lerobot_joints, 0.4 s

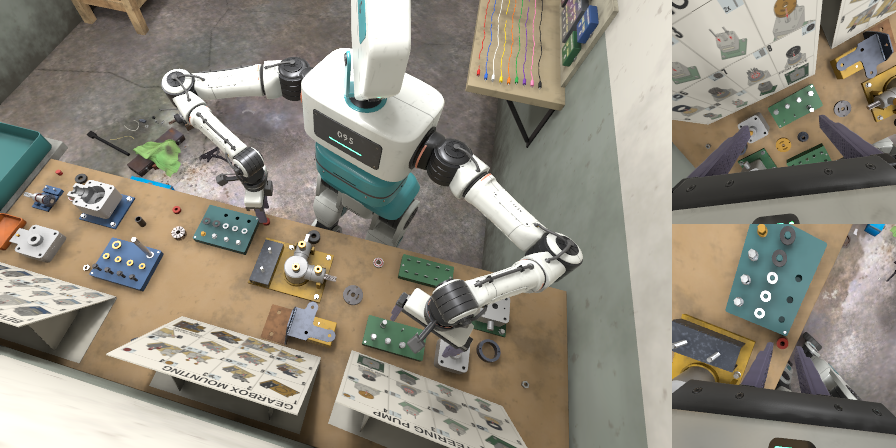R joints 87 52 -97 133 82 -85 137, 319 -180 61, 0 0 -100, -82 -57 0, 40. L joints 92 75 -73 106 96 -108 32, 400 400 213, 0 0 -100, -1 -100 0, 128. Torso joints 391. Base. Camera 674 333 1090, -39 -26 -88, -59 81 2
{"right_j1.pos": 87.1, "right_j2.pos": 51.6, "right_j3.pos": -97.1, "right_j4.pos": 133.0, "right_j5.pos": 82.2, "right_j6.pos": -84.6, "right_j7.pos": 137.1, "right_grip.pos": 31, "left_j1.pos": 92.3, "left_j2.pos": 74.9, "left_j3.pos": -73.0, "left_j4.pos": 106.1, "left_j5.pos": 96.3, "left_j6.pos": -108.2, "left_j7.pos": 32.0, "left_grip.pos": 100, "t1.pos": 390.6, "forward.pos": 0.0, "left.pos": 0.0, "turn_left.pos": 0.0}

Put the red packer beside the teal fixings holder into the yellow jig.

{"right_j1.pos": 85.6, "right_j2.pos": 51.6, "right_j3.pos": -98.1, "right_j4.pos": 132.8, "right_j5.pos": 79.9, "right_j6.pos": -83.5, "right_j7.pos": 137.2, "right_grip.pos": 31, "left_j1.pos": 92.3, "left_j2.pos": 74.9, "left_j3.pos": -73.0, "left_j4.pos": 106.1, "left_j5.pos": 96.3, "left_j6.pos": -108.2, "left_j7.pos": 32.0, "left_grip.pos": 100, "t1.pos": 390.6, "forward.pos": 0.0, "left.pos": 0.1, "turn_left.pos": 0.0}
